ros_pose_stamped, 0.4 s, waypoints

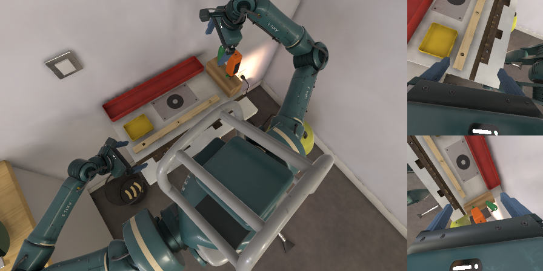R 443 -286 321, 27 13 -95, 94 -26 23, 110. L 361 145 90, 7 -66 -75, -99 -11 0, 110. Base. Camera 43 95 884, 27 -25 -93, -60 -80 4
right_pose: {position: {x: 0.4428, y: -0.2859, z: 0.3208}, orientation: {x: 0.780, y: 0.607, z: 0.149, w: 0.033}}
right_gripper: {position: 0.1100}
left_pose: {position: {x: 0.3614, y: 0.1446, z: 0.0902}, orientation: {x: 0.698, y: -0.623, z: 0.264, w: 0.236}}
left_gripper: {position: 0.1100}
base: {forward: 0.0000, left: 0.0000, turn_left: 0.000}

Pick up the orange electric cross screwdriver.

right_pose: {position: {x: 0.4283, y: -0.3930, z: 0.2739}, orientation: {x: 0.730, y: 0.683, z: 0.003, w: 0.002}}
left_pose: {position: {x: 0.3613, y: 0.1445, z: 0.0905}, orientation: {x: 0.698, y: -0.623, z: 0.263, w: 0.236}}
base: {forward: -0.0001, left: 0.0000, turn_left: 0.000}
